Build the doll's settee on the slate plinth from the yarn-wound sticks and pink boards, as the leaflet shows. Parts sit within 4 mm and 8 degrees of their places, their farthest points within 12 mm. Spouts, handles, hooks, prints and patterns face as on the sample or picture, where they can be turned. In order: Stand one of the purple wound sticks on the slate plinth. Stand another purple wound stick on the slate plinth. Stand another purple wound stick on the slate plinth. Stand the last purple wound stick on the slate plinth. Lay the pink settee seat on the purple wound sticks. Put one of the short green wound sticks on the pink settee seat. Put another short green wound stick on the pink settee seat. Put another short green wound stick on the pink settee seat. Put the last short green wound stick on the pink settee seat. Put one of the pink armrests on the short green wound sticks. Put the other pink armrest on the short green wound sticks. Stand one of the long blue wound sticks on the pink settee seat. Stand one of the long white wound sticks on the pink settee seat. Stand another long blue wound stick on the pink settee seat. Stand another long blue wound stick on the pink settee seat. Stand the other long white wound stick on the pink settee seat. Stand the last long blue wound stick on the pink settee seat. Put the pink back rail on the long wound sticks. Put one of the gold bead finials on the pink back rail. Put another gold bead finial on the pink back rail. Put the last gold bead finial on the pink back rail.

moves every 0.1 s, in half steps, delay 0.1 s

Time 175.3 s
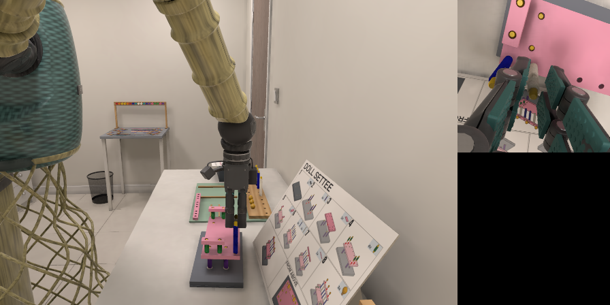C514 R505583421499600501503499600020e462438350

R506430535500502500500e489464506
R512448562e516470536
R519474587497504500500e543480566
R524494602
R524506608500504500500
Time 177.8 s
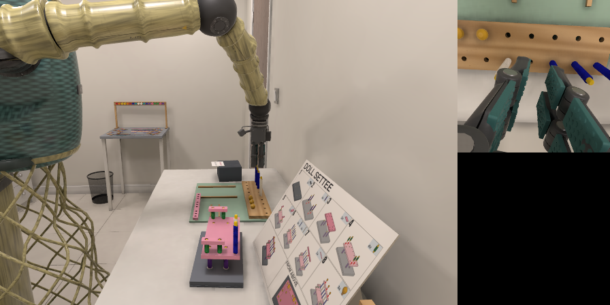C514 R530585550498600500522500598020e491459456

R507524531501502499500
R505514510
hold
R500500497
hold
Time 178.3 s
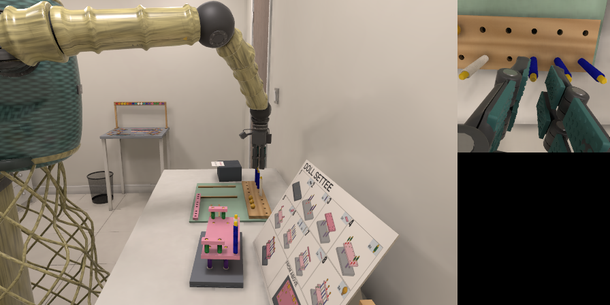C514 R532589556499600501523499597020e489465464

hold
hold
R501512499
R500524500
R500540500
R500546500e502536507
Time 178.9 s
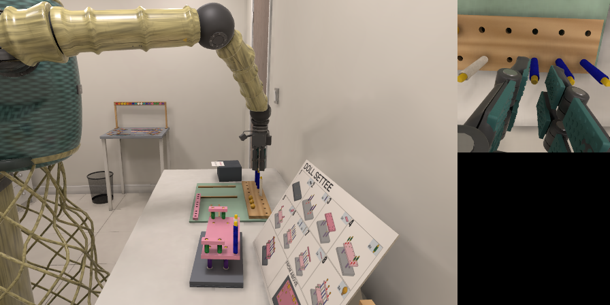C514 R532592556499600501523499597020e489467465

R500540500e502534504
R499528499
R500518500
R499514501
hold
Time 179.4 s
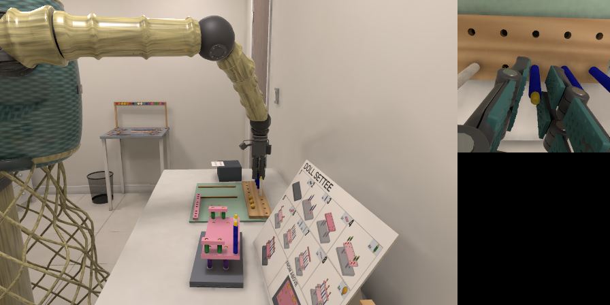C514 R532601556499600501523499597020e490474466

R500502500
R500498500500500500486
hold
R500500500
hold
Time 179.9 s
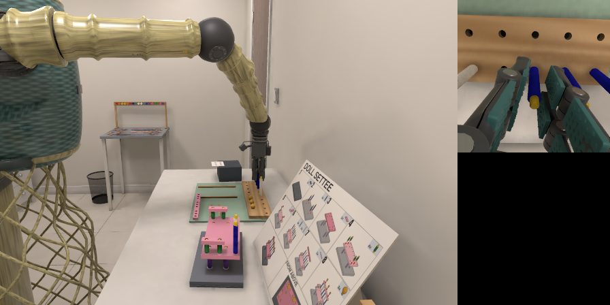C514 R532602556499600501523499597020e489475466

hold
hold
hold
R500498500500500500497
hold
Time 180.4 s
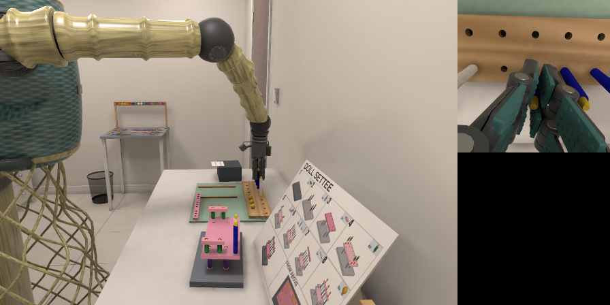C514 R532602556499600501523499597005e489475466

hold
hold
R499484501
R499466499
R497442492
R493430481500498500500e504444466
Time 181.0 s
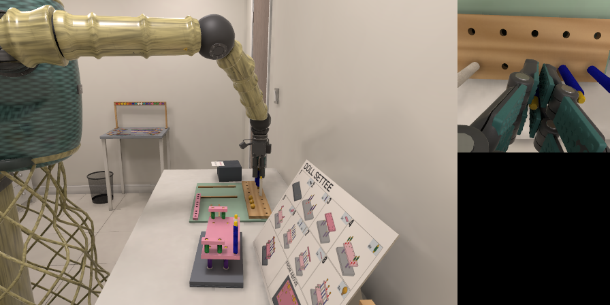C514 R532598556499600501523499597004e489472466

R491426457e506434446
R485434433499496501500e505430432
R482448416499496501500e504436420
R477464406499496501500e503444413
R477478401499496501500e499448415
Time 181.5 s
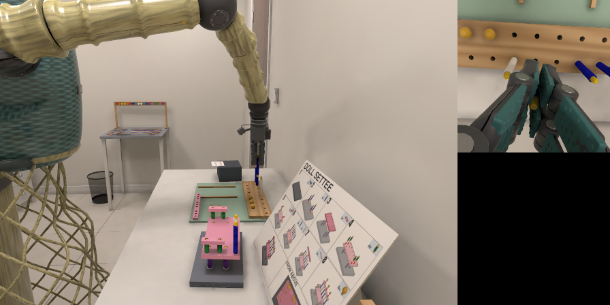C514 R529581542499600501521499598004e491454451

R476484398499494501500e497456414
R475490396e496466412
R476494395499496501500e493470413
R476496398500496500500e490472416
R476496398500496500500e487472416
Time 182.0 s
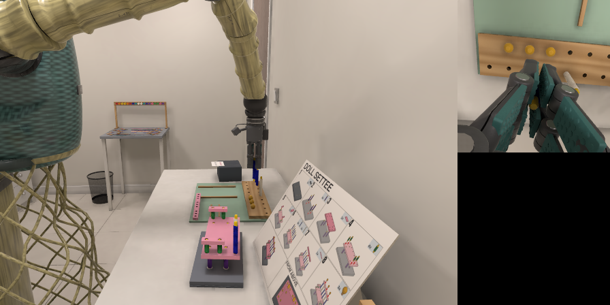C514 R523577515500600501517499599004e490443428

R475494399499496501500e484474416
R475494396499494501500e482478416
R476494398e479480416
R476496398499496501500e476482416
R475494399499496501500e473484416
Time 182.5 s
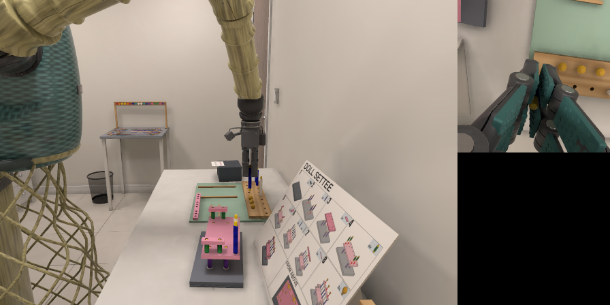C514 R517576487500600501513499599004e486436404

R475494399499496501500e469486415
R475494399499496501500e466488415
R478494399499496501500e461490411
R478494399500496500500e457492410
R475496399500494500500e455496413
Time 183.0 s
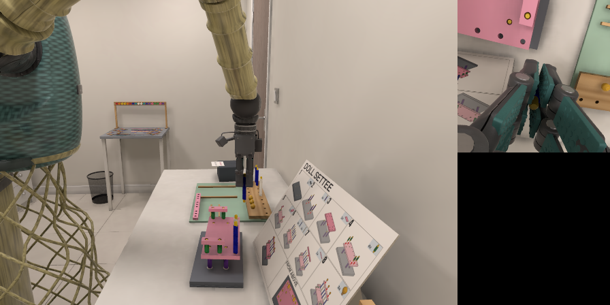C514 R512574460500600501509499600004e477432381

R475500399497494500500e453500417
R477510403497496500500e456508423
R482528422e470516443
R487542443499498501500e487522464
R493542469499496501500
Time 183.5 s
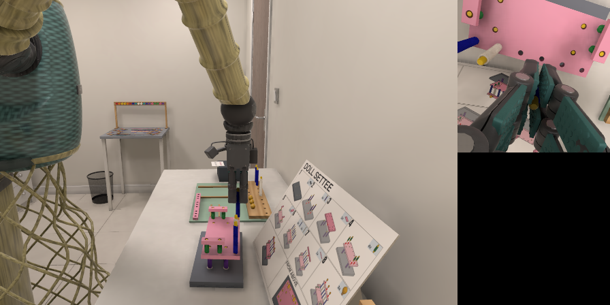C514 R506577434500600501505499600004e466433359

R498532490
R497518500
hold
hold
hold
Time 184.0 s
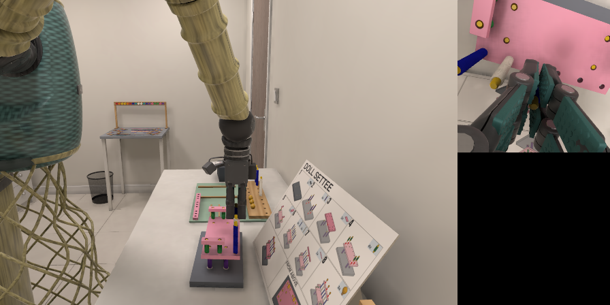C514 R505584429499600500503500600004e467437358

R501504501
R501506501
R500506503
R500504503
R499504501
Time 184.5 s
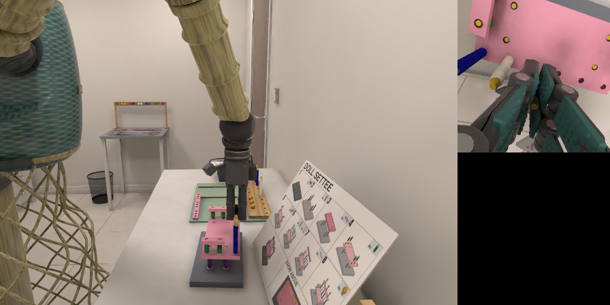C514 R506585430499600500503500600004e468438358

R500502500500508500500
R500502500500544500500e501500501
R499500501500580500500
R497500500500598500500e502492510
R499500501499596499500e502492507
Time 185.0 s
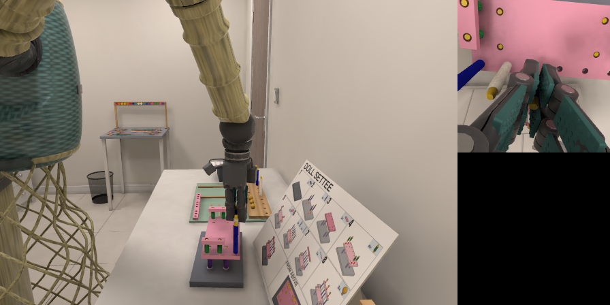C514 R506586430499600501533500594004e468437360

R499500501500534500500
R501498501500454500500
R500500500500410500500e497510489
R499500501500398500500
R499502501500396500500e497510489
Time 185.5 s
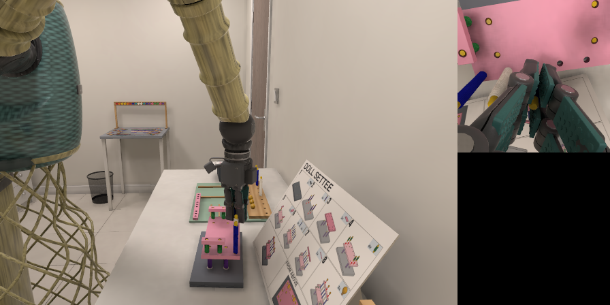C514 R506586430500600500537500593004e468437360

R499500501499394499500e497510489
R497500500499392499500
R499500501500392497500e498504496
R499500501500446497500
R499502501500528497500
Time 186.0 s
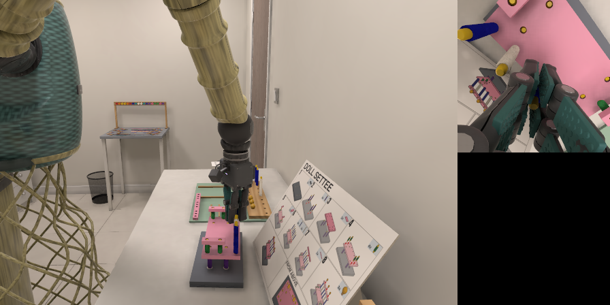C514 R505586430501600500443500582004e468439358

R499502501501580499500e501500501
R499502501501596499500
R499502501503598497500e500500500
R499500501504598498500
R499500501504598498500e498502496
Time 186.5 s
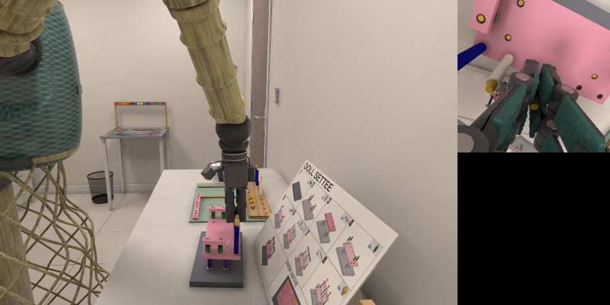C514 R505587430503600500499500600004e468439358

R499502501504598498500
R499502501504592498500e498504496
R497502500501530499500
R497502500497450497500e500498503
R499502501494404497500
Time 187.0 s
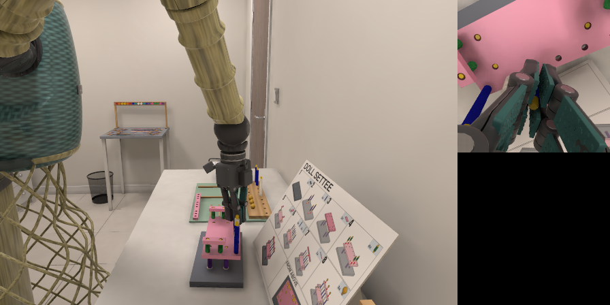C514 R505587430504600500565497576004e468439358

R499502501493392499500e505494510
R499502501494392500500
R500502500494396500500e502496504
R500502500494398500500
R500502500494398500500e503496508
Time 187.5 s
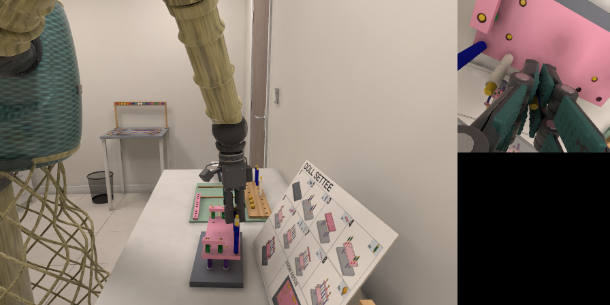C514 R505587430506600500477501597004e468437360

R500500500497450500500
R499500501501532501500
R499502501506586500500e498508493
R500502500506600500500
R500502500506602500500e496512486
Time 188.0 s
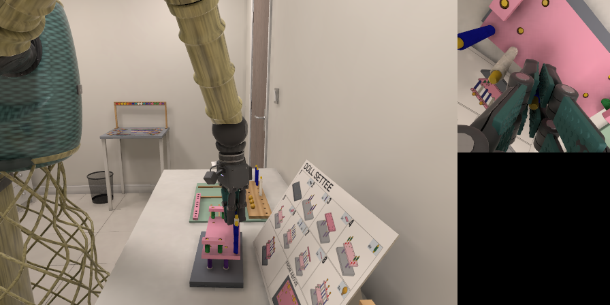C514 R505587430506600500466502594004e468436360

R499502501506604500500
R499502501506604500500e498512490
R499502501506602500500
R499500501506576500500
R499500501500502500500e500502497
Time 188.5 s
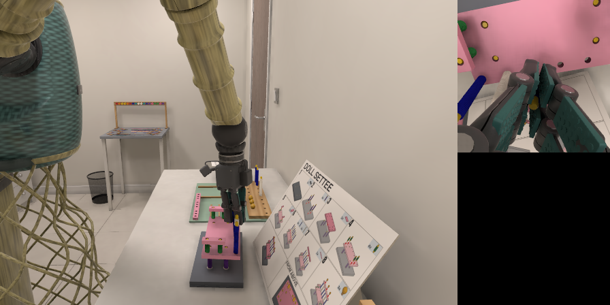C514 R505588430506600500557497582004e468439358

R500500500497432500500e502498504
R501500501494402500500e503494508
R501500501494398500500
R501500501494400503500e503494508
R501500501494404503500
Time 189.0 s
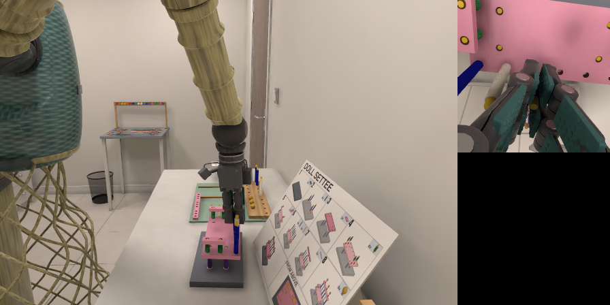C514 R505588430506600500512499599004e468438359

R501500501496406504500e503500503
R501500501496406504500e501502499
R501500501499444504500
R503500500500522506500
R503500500502582504500e502498504
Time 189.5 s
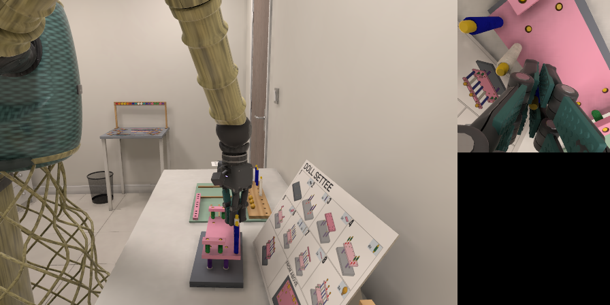C514 R505588430502600500439501579004e469438360

R500500500500602500500e503496508
R499498501500588500500
R499498501500548500500
hold
R500500500500502500500
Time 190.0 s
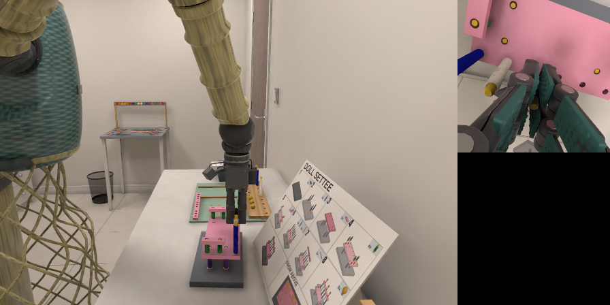C514 R505588430500600500503500600004e470437362

hold
R499500501500500500514
hold
hold
R500498500
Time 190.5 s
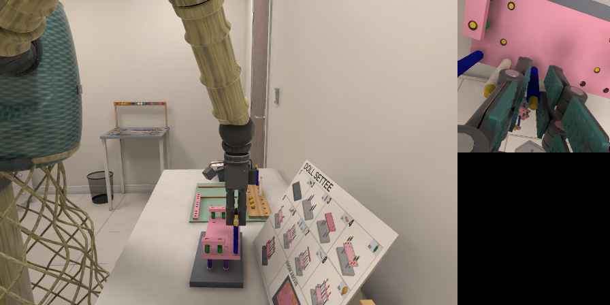C514 R505588430499600500504500600020e470437362

hold
hold
hold
hold
R499482501
R499462501e482480487
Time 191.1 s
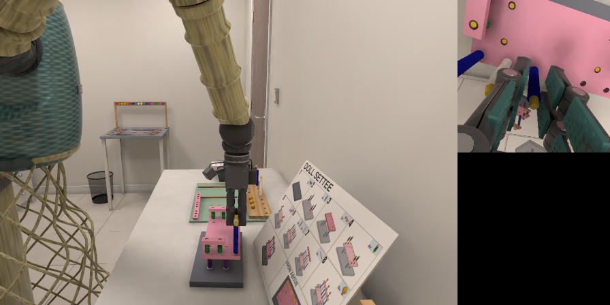C514 R505587430499600500504500600020e470437362

R500438503e472470477
R501424511e469464480
R506428535500502500500e486464506
R513448563e510472539
R520474588499504501500e535480569
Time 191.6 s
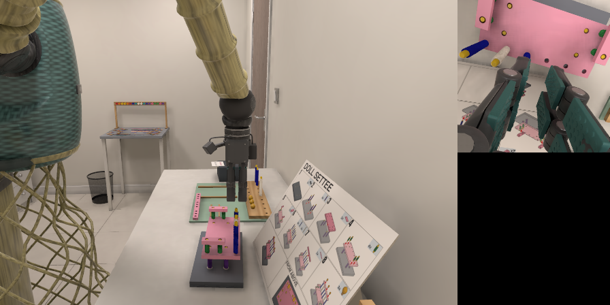C514 R506571434500600501504499600020e464429359

R522494604e550494585
R521506608500504500500e553504594
R522512606501506499500e550510594
R522516606e547516594
R523516609500504500500e543518593
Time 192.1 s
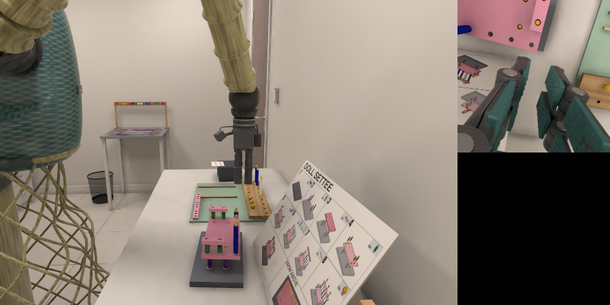C514 R512571462499600500508500600020e475427382

R523516609500504500500e539522591
R522516606501506499500e533522592
R522514606e529522591
R522514606501504499500e526526588
R522516606501504499500e523530588
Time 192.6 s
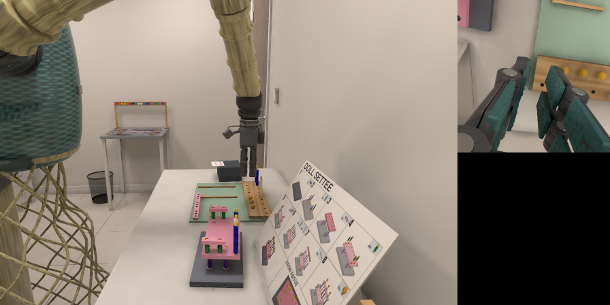C514 R517575491499600500512500599020e485433408

R524516608501504499500e520532588
R524516608501504499500e517536588
R522514606500506500500e513536587
R522514606e509538586
R524514605501504499500e506540586
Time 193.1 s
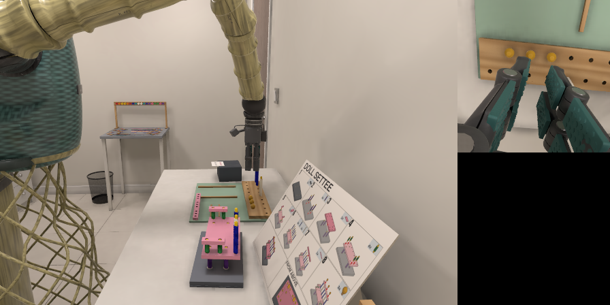C514 R523579520499600500517501599020e490442432

R522516606501504499500e503546586
R522516606501504499500e499548588
R522516606501504499500e496552588
R524516605501504499500e492552587
R522518598501504499500e487552586
